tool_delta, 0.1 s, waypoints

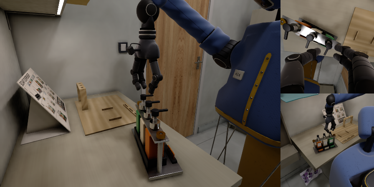R 23 160 571, -1 100 4, -58 -4 81, 41, tips 0 -32 176, 15 32 178, -15 31 177. Base. Camera 401, 0 31 95, 100 0 0

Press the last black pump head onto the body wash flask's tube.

R450482481500500500504t500499500i500502500m500502500 B500500500
